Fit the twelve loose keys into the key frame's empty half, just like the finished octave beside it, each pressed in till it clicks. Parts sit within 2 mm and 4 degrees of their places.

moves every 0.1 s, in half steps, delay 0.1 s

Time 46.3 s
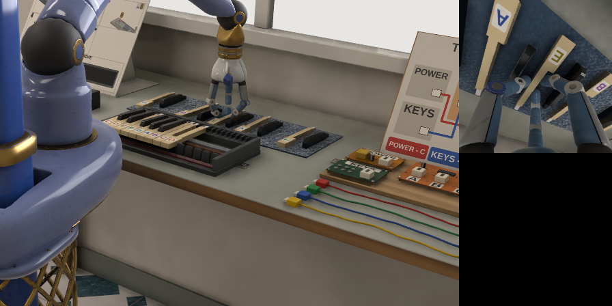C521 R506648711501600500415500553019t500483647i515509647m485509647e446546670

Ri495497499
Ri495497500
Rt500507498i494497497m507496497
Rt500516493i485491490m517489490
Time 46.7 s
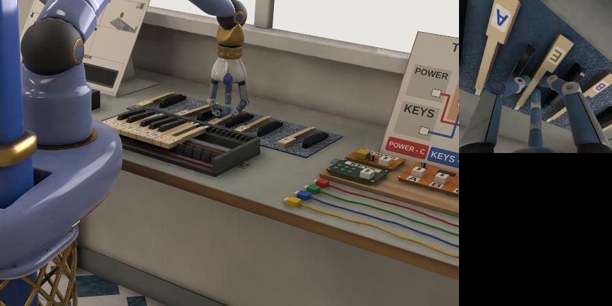C521 R506647711500600500415500553017t500482647i512507647m486509647e446546670

Rt500523487i476485481m525485482
Rt500524486i478484482m522485483
Ri480485483m520485483
R499492502
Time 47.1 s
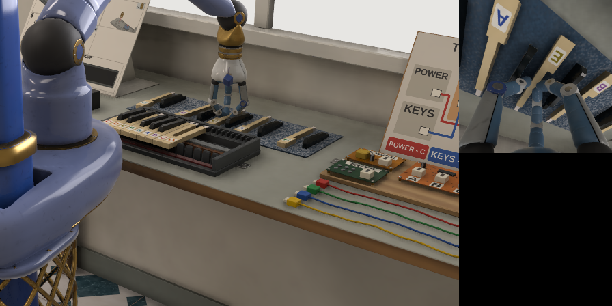C521 R506648711501600500415500553006t500484646i505507643m494507643e446546670

R500480500m519485484
R500464500e491484495
R500454497e488480492
R496454486e488470487
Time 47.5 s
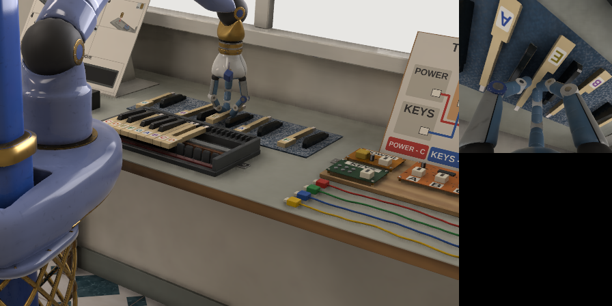C521 R506644711501600500415500553006t500485646i505507643m494507643e445544669

R492456469499500502500e486464483
R483456443496502502500
R477458419493502502500
R473470406493502502500
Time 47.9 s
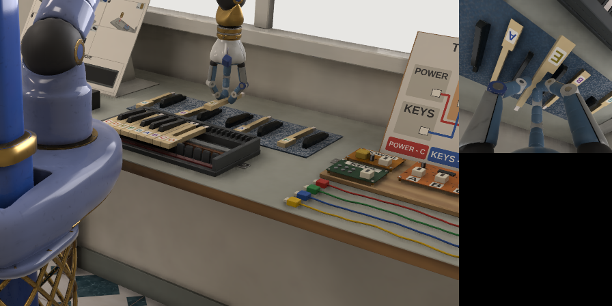C521 R504634704500600500416500554006t500485646i505507643m494507643e441535665

R473488403492502503500
R471496401492500503500e478460468
R471498401492500503500
R471500401492502503500
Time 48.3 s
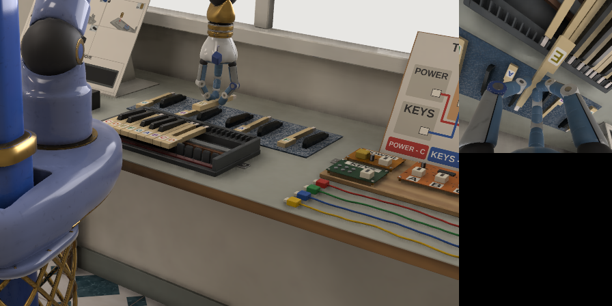C521 R497630683498600496416501554006t500485646i505507643m494507643e436523656

R473502403492502503500
R474506404492502501500e488472468
R475508410492502501500e490478475
R481508433e496486483
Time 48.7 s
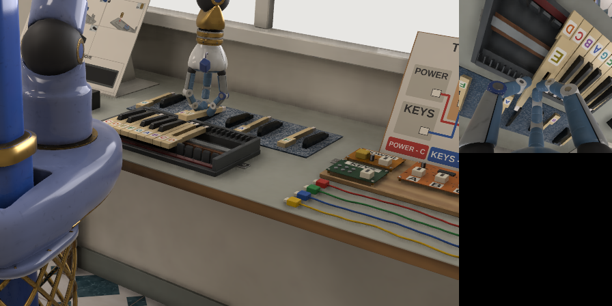C521 R491630662497600491417502555006t500485646i505507643m494507643e434515648

R488510458496500502500e499494492
R494512479
R498512493
R501508498
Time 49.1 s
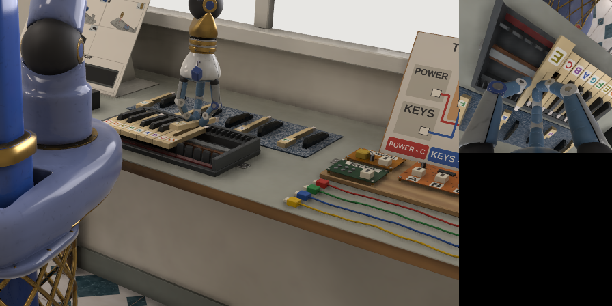C521 R488632652496599489417503556006t500485646i505507643m494507643e433513645

R502504501
hold
hold
hold
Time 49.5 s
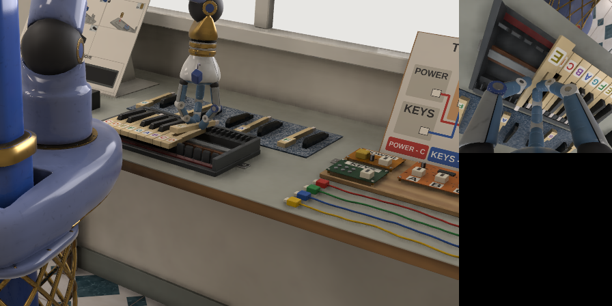C521 R488634652496599488417503556006t500485646i505507643m494507643e434514646

R500504500
R502508501503500500500
R502510501
R500510500
R500512500
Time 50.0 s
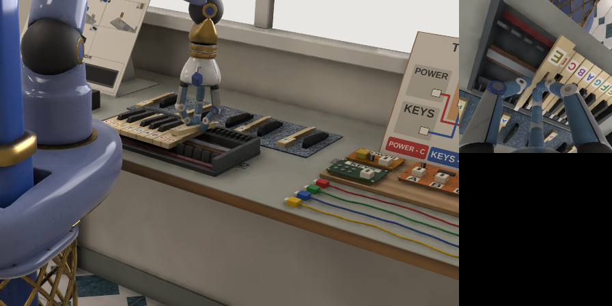C521 R488635652496599489417502556006t500485646i505507643m494507643e435514646

R500512500
R499510502
R499508502
R502506501
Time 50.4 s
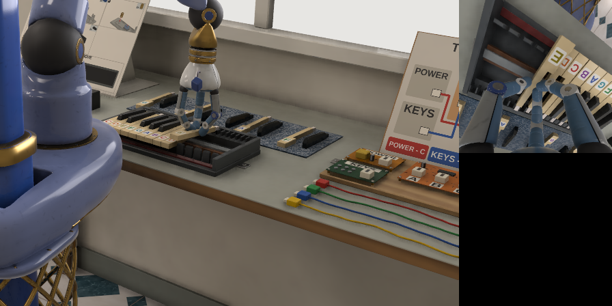C521 R488638652496599489417502556006t500485646i505507643m494507643e436515648

R502506501
hold
hold
hold
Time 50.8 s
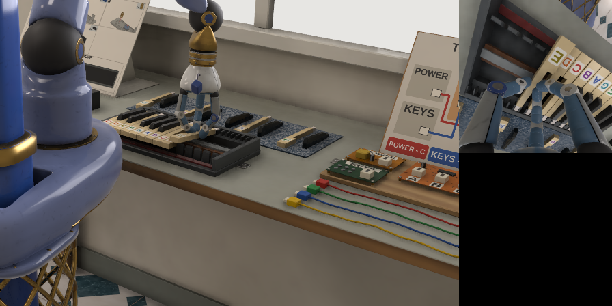C521 R488639652496599490417502556006t500485646i505507643m494507643e437516648

R500502500499500502500t500512494i489492493m510492493
Rt500501500i499500500m501500500
Rt500499500i501500500m499500500
Rt500499500i501501500m499501500
Rt500498499i502501499m498501499
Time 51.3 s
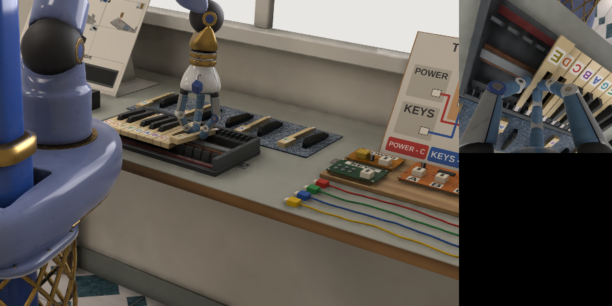C521 R488639652495599489417502556009t500483647i506508644m494508644e437517649

Rt500498499
R500496500t500495499i507502501m493502501
R500492500t500496500i509502502m491502502
R498486499t500498501i509502503m492502503
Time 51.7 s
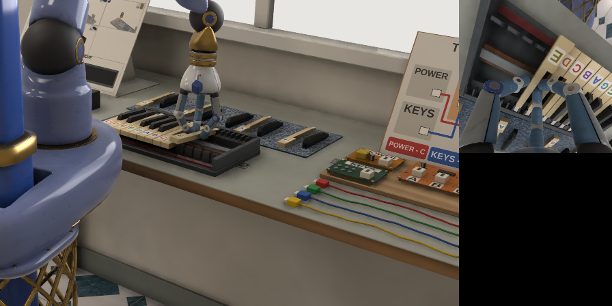C521 R488639652495599489417502556015t500480646i509509643m491509643e437516649

R501480496m494501502
R507480485i503501501
R510486477500500503500m498500501
R510494477
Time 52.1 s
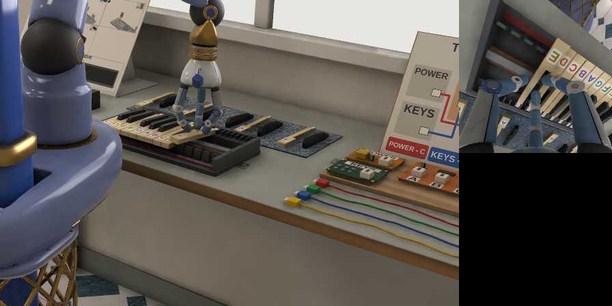C521 R488635651495599489417502556027t500477647i518511646m482511646e436514646

R507502482
R504508490i501500500
R500510497
R499512502
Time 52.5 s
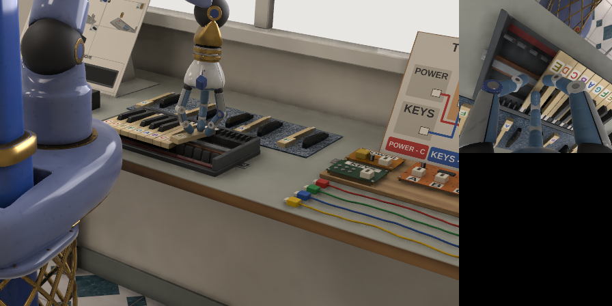C521 R490635647494599489417501556028t500478647i518511646m481511647e438514645

R499516502
R498518499m498501501
R498520499m497502502e505514515
R497522500e504514517
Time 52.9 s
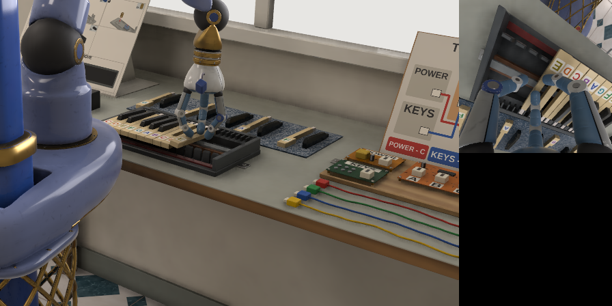C521 R490637647494599490417501556027t500478647i520511646m483509645e439515646

R497522500m496503504e507512514
R497518497i499500501m494504505e506510511
R498520496499500502500m493505506e506512511
Ri499501501m492505506e506512511
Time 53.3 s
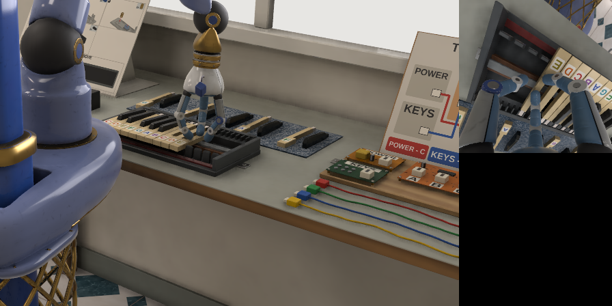C521 R489639648494599490417500556026t500478647i520510646m485509643e439516647

Rm491506507
Rm490506507
Ri499501502m489507508
R497516497m488508508
R497494497i499502502m487508508
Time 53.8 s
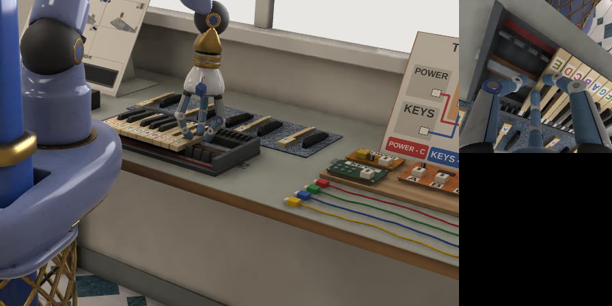C521 R489639648493599491417500556026t500478647i520510646m485509644e440516647

R500474497i499502501
R510470506i500500499m488509505
R527476518498502499500m500500499
R555482534501502498500m507496496
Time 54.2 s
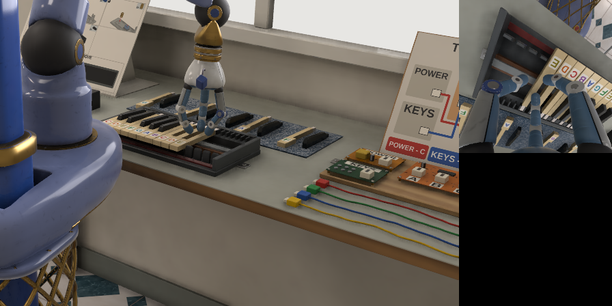C521 R490634648493599490417500556035t500478647i519512648m473516651e438514644

R577484548503502497500m508495496
R589490556504502495500e541540535
R592496558505502497500e548548536
R594498560505502497500m501499499e555550531
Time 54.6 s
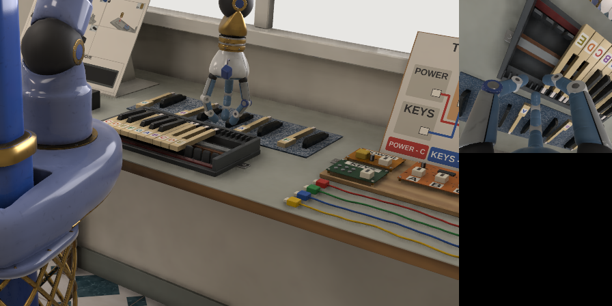C521 R506631658495599491418501557029t500478647i519511647m480512648e444520650

R595500558507502495500e557552526
R594502560507502495500
R594504560507504495500
R592512558507502495500
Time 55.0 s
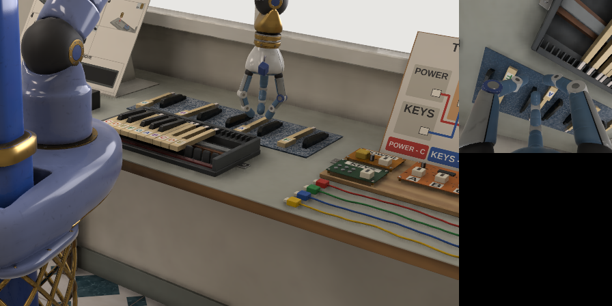C521 R526631670497600494419501559029t500477647i519511647m481511647e457532656

R586522553507502495500
R564526539507502495500
R539524525
R518522513
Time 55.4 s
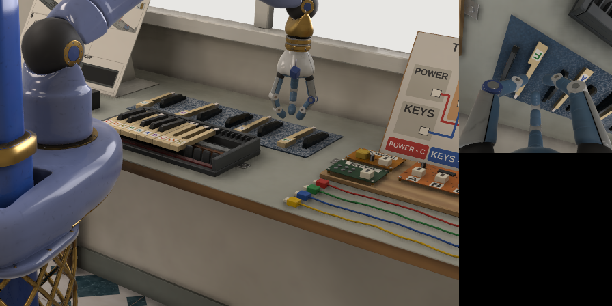C521 R544635681499600497420501560029t500477647i519511647m481511647e471547657

R506522505
R502514501
R498508499
hold
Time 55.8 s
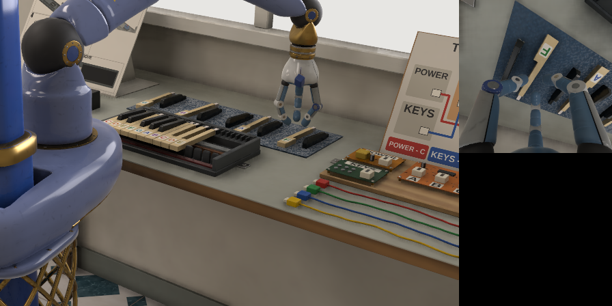C521 R546639683499600498420501560029t500477647i519511647m481511647e474551658

hold
hold
R503506503501500498500
R506514505
R505522504503500500500
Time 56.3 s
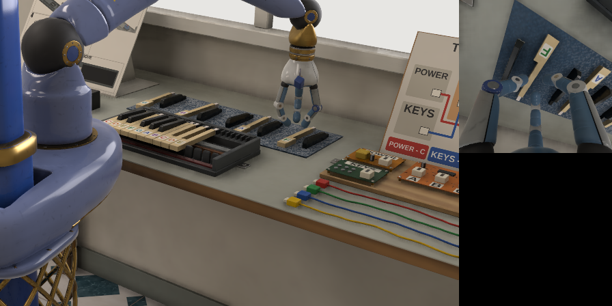C521 R546640683500600499420501560029t500477647i519511647m481511647e474551658

R502526501e502516507
R500524500
R500522500
R500516500
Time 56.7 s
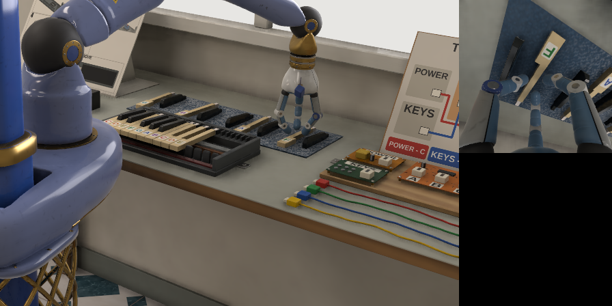C521 R547645684500600500420500560029t500477647i519511647m481511647e474555659

R500510500
hold
hold
Rt500506500i496497500m504497500
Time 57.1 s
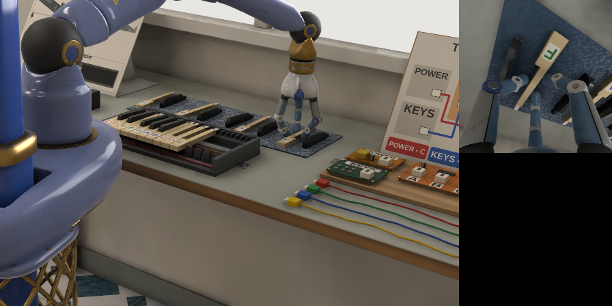C521 R547648684500600500420500560028t500478647i519511646m481511647e475556659

hold
Rt500506500i496497500m504497500
Rt500506500i496497500m505498500
Rt500501500i496497500m501500500
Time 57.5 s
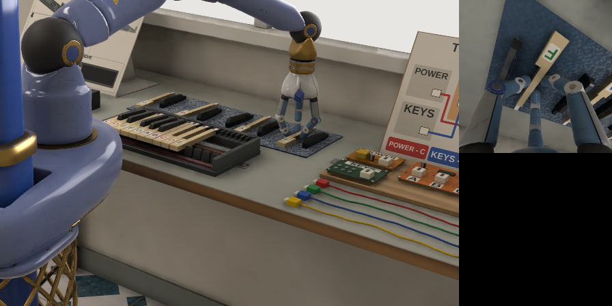C521 R547648684501600500420500560020t500483647i515509647m484509647e475556659

Ri495497499
Ri494497499
Rt500508497i494496497m507495497
R500504500t500517492i485490490m518489489
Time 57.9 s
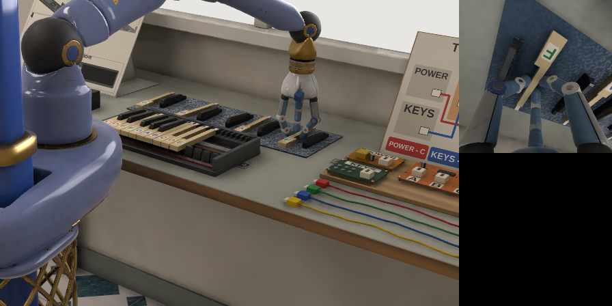C521 R547647684501600500420500560017t500482647i512508647m485509647e475556659

Rt500524487i477485482m526484482
R499498502t500526485i478484482m523484483
R499488502i483484485m516485487
R500472500t500524486i480485483m519485484
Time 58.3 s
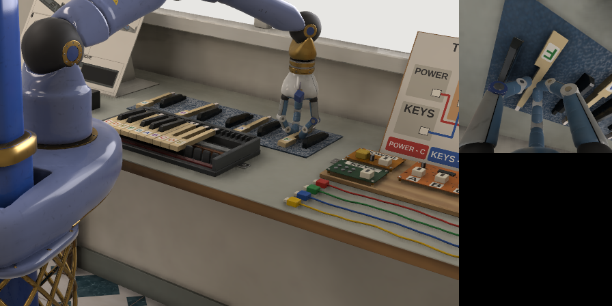C521 R547647684500600500420500560006t500485646i506507644m495507643e475556659

R500456497
R494454495
R481456489
R460458476496500502500
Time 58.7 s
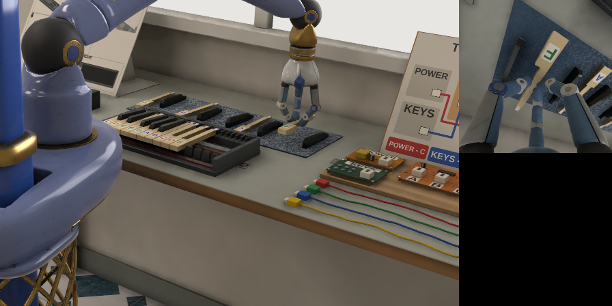C521 R546639683501600500420500560006t500485646i506507643m495507643e473551658

R433458461495498503500
R416466451495498503500e430426495
R408480444493498505500e430434492
R406494443493498505500e437440488
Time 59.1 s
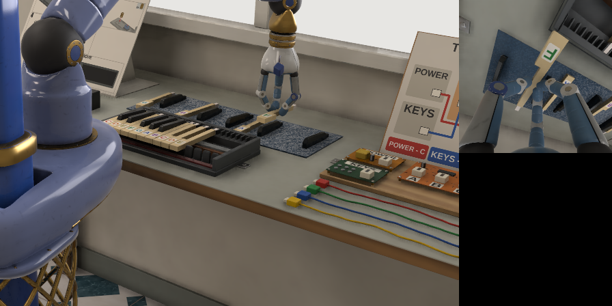C521 R531631674499600498420501559006t500485646i506507643m495507643e461536657

R409498443493496505500e442444482
R406500443493496505500e443450477
R406502443493498505500e446456474
R408504444492498506500e450460473
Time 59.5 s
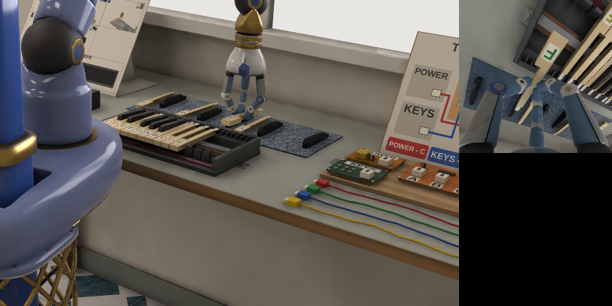C521 R510630662497600494418501558006t500485646i506507643m495507643e448523652

R411506444492498506500e454464471
R426508454493498505500e463472476
R450508470e478484486
R473510485
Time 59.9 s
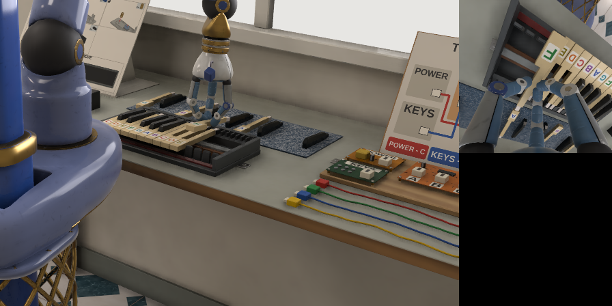C521 R493632651495599491417501556006t500485646i506507643m495507643e438515646

R490512494
R498510499
R500506500499500502500
R500504500
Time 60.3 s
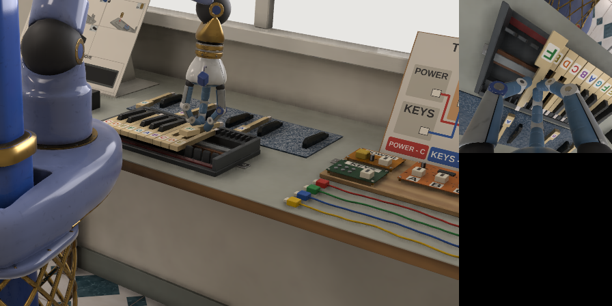C521 R491634650494599490417501556006t500485646i506507643m495507643e437514645

hold
hold
R500498500
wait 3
R500502500503502500500
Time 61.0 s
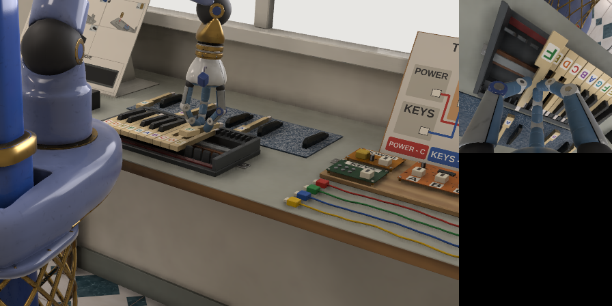C521 R491634650493599489417500556006t500485646i506507643m495507643e437515646

R500504500504502498500
R501504498504502498500
R501504498
R500508500
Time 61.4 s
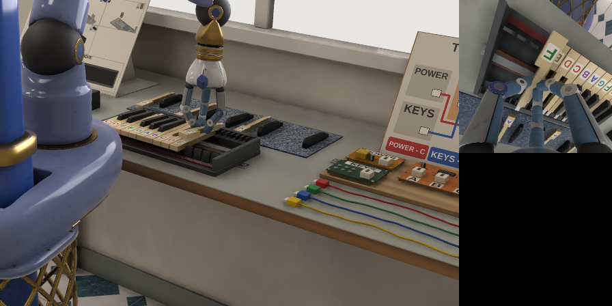C521 R491635650494600492418500558006t500485646i506507643m495507643e438514645

R499512502
R499510502499500502500
R502506501497500503500
R503506500
